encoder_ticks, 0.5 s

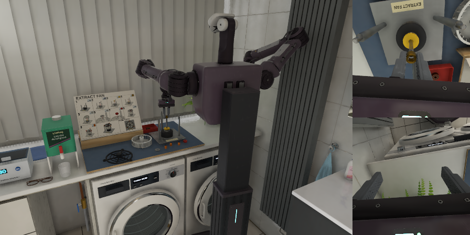R joints -5 132 3 129 -58 29 135, 366 -342 315, 0 0 -100, -9 100 0, 110. L joints 99 25 -116 75 -71 14 139, 568 164 178, 0 0 -100, 3 100 0, 18. Torso joints 902. Base. Camera -956 533 739, 90 -26 -34, -28 -96 0
1988,3553,2081,3511,1388,2383,3583,110,3178,2333,728,2906,1245,2203,3630,18,902,0,0,2048

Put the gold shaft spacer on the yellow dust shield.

1987,3553,2080,3511,1388,2381,3583,110,3090,2302,696,2844,1325,2168,3618,0,903,0,0,2048
